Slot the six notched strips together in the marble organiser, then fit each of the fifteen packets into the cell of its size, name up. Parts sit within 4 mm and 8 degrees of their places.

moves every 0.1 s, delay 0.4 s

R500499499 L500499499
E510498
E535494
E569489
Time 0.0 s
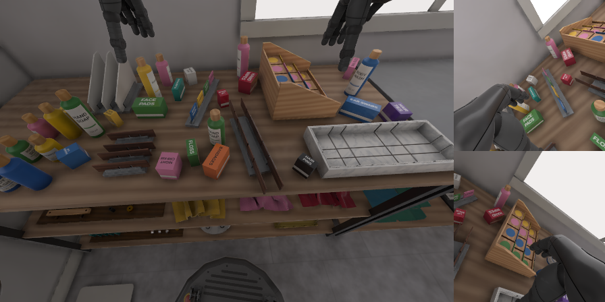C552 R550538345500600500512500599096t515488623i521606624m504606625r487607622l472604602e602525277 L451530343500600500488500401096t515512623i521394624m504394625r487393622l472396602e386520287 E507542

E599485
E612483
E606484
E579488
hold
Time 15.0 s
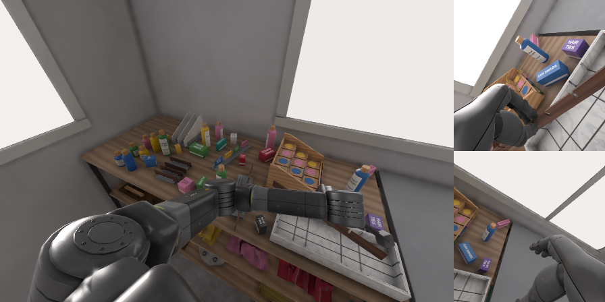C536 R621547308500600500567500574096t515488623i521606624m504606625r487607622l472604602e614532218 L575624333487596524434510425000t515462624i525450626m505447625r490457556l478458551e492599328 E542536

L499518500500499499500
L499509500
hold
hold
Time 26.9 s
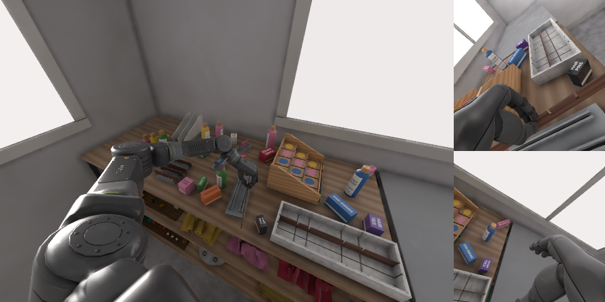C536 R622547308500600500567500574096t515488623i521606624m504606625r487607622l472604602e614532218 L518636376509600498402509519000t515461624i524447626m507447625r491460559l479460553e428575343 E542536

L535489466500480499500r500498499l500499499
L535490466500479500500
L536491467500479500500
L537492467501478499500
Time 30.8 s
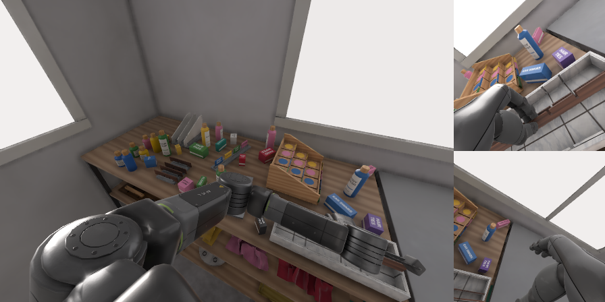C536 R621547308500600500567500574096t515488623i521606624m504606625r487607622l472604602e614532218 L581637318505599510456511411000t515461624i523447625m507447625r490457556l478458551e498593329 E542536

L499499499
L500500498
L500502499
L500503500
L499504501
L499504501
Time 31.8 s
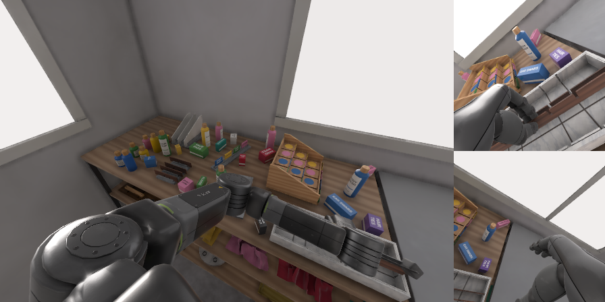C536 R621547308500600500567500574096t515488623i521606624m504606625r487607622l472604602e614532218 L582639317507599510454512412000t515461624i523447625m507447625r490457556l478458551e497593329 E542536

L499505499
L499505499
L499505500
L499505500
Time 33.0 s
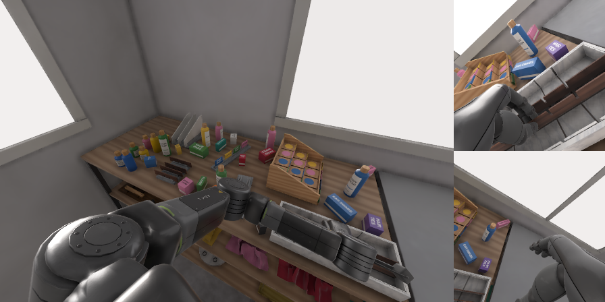C536 R621547308500600500567500574096t515488623i521606624m504606625r487607622l472604602e614532218 L582646317506599510454512412000t515461624i523447625m507447625r490457556l478458551e496597327 E542536

hold
Lt502483494i498509497m499507497
Lt501493498i499503499m500503499
Lt500501500i500499500m500499500
Lt500501500
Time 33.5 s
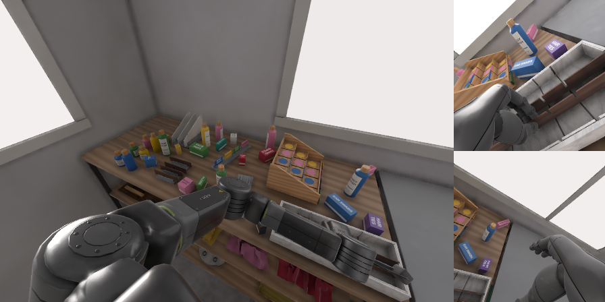C536 R621547308500600500567500574096t515488623i521606624m504606625r487607622l472604602e614532219 L582647317507599510454512412000t515461624i523447625m506447625r490457556l478458551e496596327 E542536

Lt500502500i500498500m500498500
Lt500502500i500498500m500498500
Lt500505500i500495500m500494500r500500501l500500501
L499497500i500494500r500502504l500500503
L499487500m500496500r500503505l500501503
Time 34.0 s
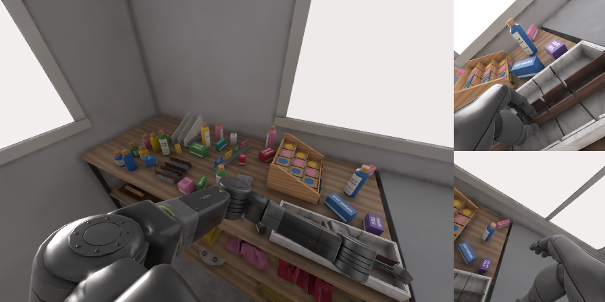C536 R621547308500600500567500574096t515488623i521606624m504606625r487607622l472604602e614532219 L582647317507599510454512412003t515463625i523445626m507445625r490457556l478458551e496596328 E542536

L498476501r500502506l501502505
L496465508l500501503
L493460517499500500500l500500503
L486462531498500501500r500500502l500500502e483478522
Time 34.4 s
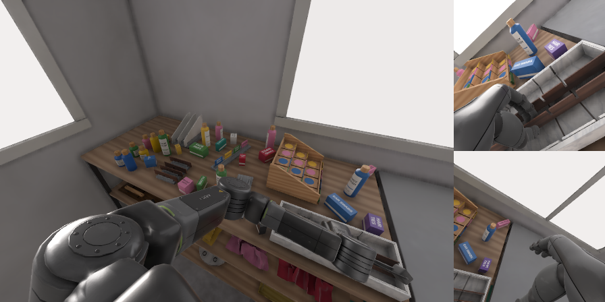C536 R621547308500600500567500574096t515488623i521606624m504606625r487607622l472604602e614531219 L582646317507599510454512412013t515467625i523440626m507440625r490459558l478459553e496596327 E542536

L479467541498500501500r500500502e473478526
L471475549498500501500r500500502e464481527
L467481550498500501500r500500502l501500501e459486525
L464485550498500501500e456487522
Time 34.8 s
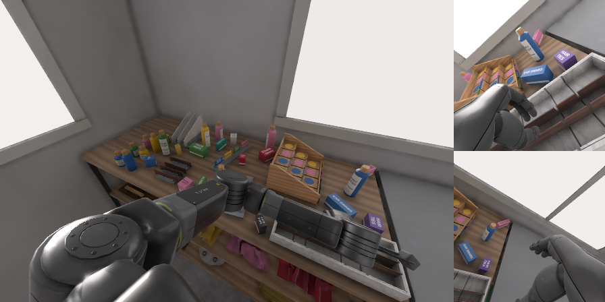C536 R621547308500600500567500574096t515488623i521606624m504606625r487607622l472604602e614532219 L580634321507599509454512412014t515468625i523438626m507439625r490460563l478460557e495592331 E542536

L462487548498500502500e454487519
L460489547498500502500l500501501e453488515
L459490546498500501500e452488512
L456492545498500501500e451488509
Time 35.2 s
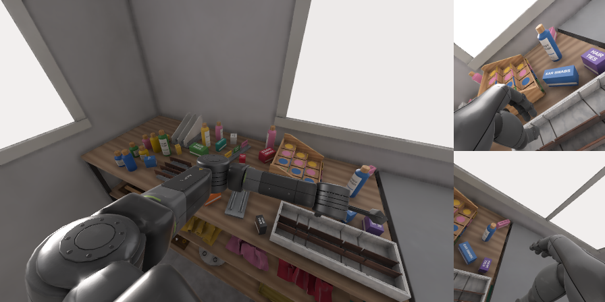C536 R621547308500600500567500574096t515488623i521606624m504606625r487607622l472604602e614532218 L568624341505600506454508412014t515468625i523438626m507439625r490460566l479460559e479583343 E542536

L455493543498500501500e452488506
L455494541498500501500e454488503
L453495541498500501500
L452496540
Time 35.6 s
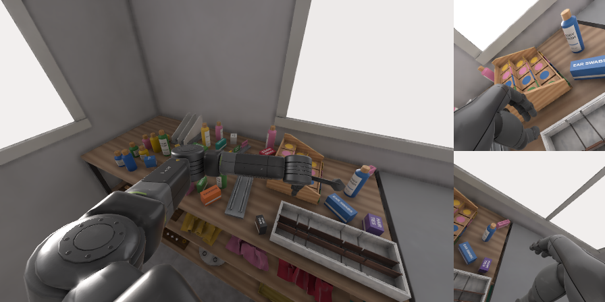C536 R621547308500600500567499574096t515488623i521606624m504606625r487607622l472604602e614532218 L555621357503600504454505412014t515468625i523438626m507439625r490460566l479461560e466580347 E542536

L451497539499500501500
L450498537498500501500
L449498535498500502500
L449498534
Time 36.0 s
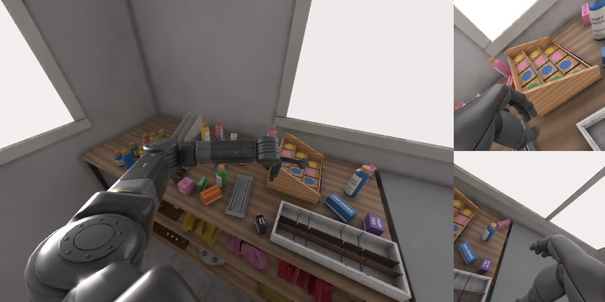C536 R621547308500600500567500574096t515488623i521606624m504606625r487607622l472604602e614532218 L537619373502600501453502412014t515468625i523438626m507439625r490460566l479461560e447575348 E542536

L448498533498500501500e467486490
L447500532498499501500e468485489
L447500530498500501500
L446501528499500501500
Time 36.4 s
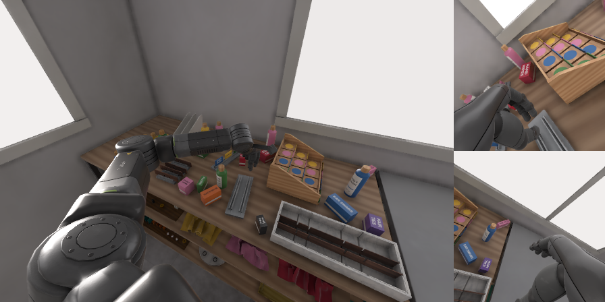C536 R622547308500600500567500574096t515488623i521606624m504606625r487607622l472604602e614532218 L519619387500600499453499412014t515468625i523438626m507439625r490460566l479461560e432571346 E542536

L445501527498500501500
L445503525498500502500
L445503524
L444504523499500501500
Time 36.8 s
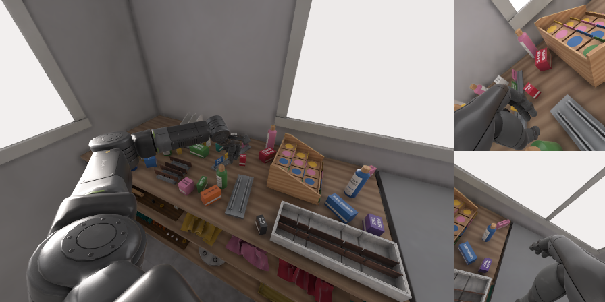C536 R622547308500600500567500574096t515488623i521606624m504606625r487607622l472604602e614532218 L496619401499600496453496412014t515468625i523438626m507439625r490460566l479461560e417565340 E542536

L443505521498500501500
L442506519
L442508517498500502500
L441509515
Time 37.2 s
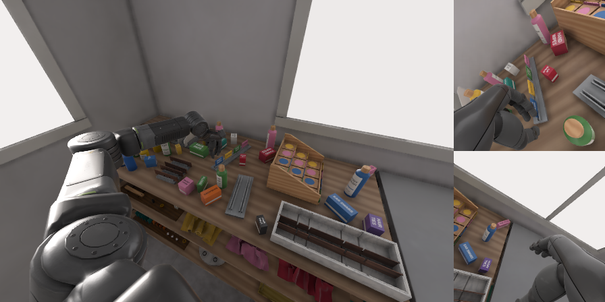C536 R622547308500600500567500574096t515488623i521606624m504606625r487607622l472604602e615532218 L477621410497600494454493412014t515468625i523438626m507439625r490460566l479461560e411563337 E542536

L442512512498500501500
L441516509498500501500
L445520505498500501500
L456524502499500502500
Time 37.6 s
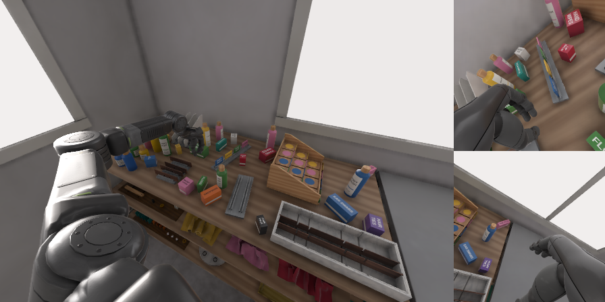C536 R622547308500600500567499574096t515488623i521606624m504606625r487607622l472604602e615532218 L455624417496599491454490412014t515468625i523438626m507439625r490460566l479461560e407562334 E542536

L468524499
L483521498499500501500
L490515498
L497508498
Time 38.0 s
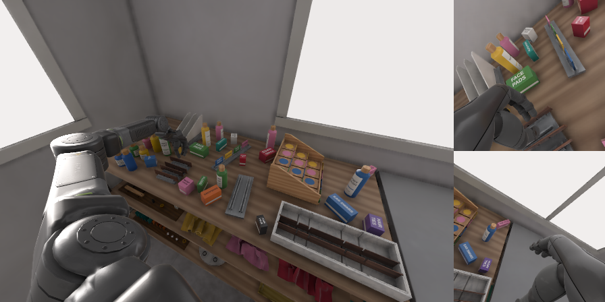C536 R622547308500600500567500574096t515488623i521606624m504606625r487607622l472604602e615532218 L433631421495599488454487412014t515468625i523438626m507439625r490460566l479461560e405562333 E542536

L499503498500500501500
hold
hold
hold
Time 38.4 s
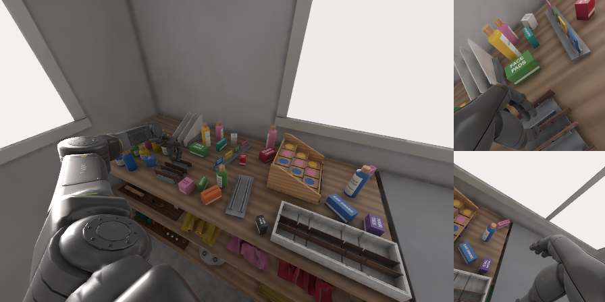C536 R622547308500600500567500574096t515488623i521606624m504606625r487607622l472604602e615532218 L426639421494599487454486412014t515468625i523438626m507439625r490460566l479461560e406564333 E542536

hold
hold
L502497498
hold
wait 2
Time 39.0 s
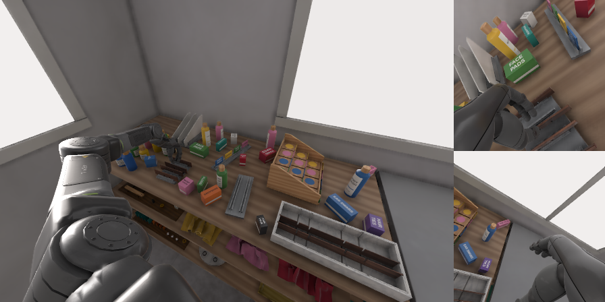C536 R622547308500600500567500574096t515488623i521606624m504606625r487607622l472604602e615532218 L426640421493599487454485412014t515468625i523438626m507439625r490460566l479461560e407565333 E542536

L501505497504502498500
L501512497507503496500
L500516496507503496500
L499515498
L499511498
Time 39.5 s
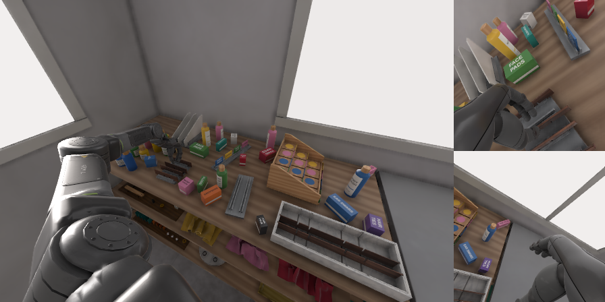C536 R622547308500600500567500574096t515488623i521606624m504606625r487607622l472604602e615532218 L426639421493599487455485412014t515468625i523438626m507439625r490460566l479461560e406565333 E542536

L500507499
L500502499
hold
hold
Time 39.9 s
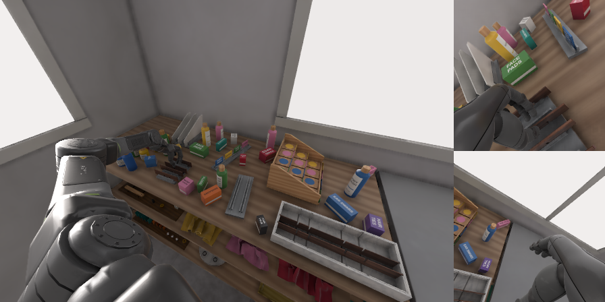C536 R622547308500600500567499574096t515488623i521606624m504606625r487607622l472604602e615532218 L427645420497600495451494413014t515468625i523438626m507439625r490460566l479461560e405565332 E542536

L500498499t500496500i500503500m500503500
L500499500501499499500t500494500i500506500m500505500
Lt500494500m500506500
Lt500494500i500506500m500506500
L500498499t500495500i500506500m500506500
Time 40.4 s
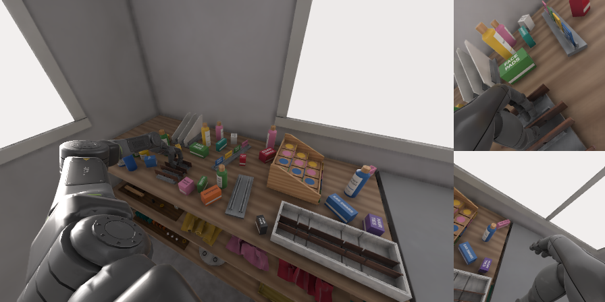C536 R622547308500600500567500574096t515488623i521606624m504606625r487607622l472604602e615532218 L426647420497600495451494413014t515468625i523438626m507439625r490460566l479461560e405567332 E542536

Lt500496499i500503499m500502499
Lt501488495i499505497m499504497r500499498l500499498
Lt502480491i498508496m499507495r500500497l501500497
Lt503478490i498510495m499509495r500500497l501500497
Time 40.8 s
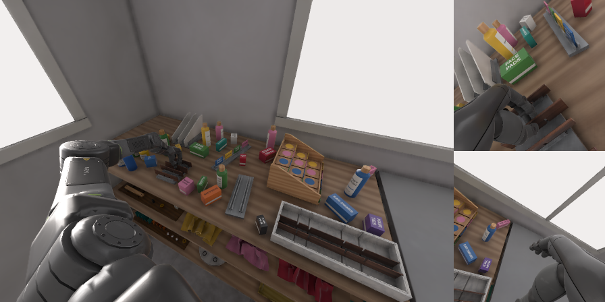C536 R622547308500600500567500574096t515488623i521606624m504606625r487607622l472604602e615532218 L426647421498600495452495412003t515462625i523444626m507445626r490460566l479461560e405567332 E542536

L501497499t502479491i497511495m499510495r500500497l501500497
L501488499r500500497
L501478499500501500500t502480492r500500497l500500498
L504467499500503500500r500500497l500500498
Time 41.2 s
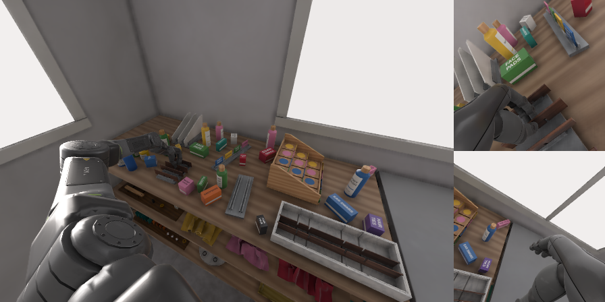C536 R622547308500600500567500574096t515488623i521606624m504606625r487607622l472604602e615532218 L426647421498600495452495412000t515460624i524445626m506446625r490460564l479461558e406567332 E542536

L509460499500506500500
L522456499500510500500r500499497l500499498
L533455499501512500500
L545460497501513500500
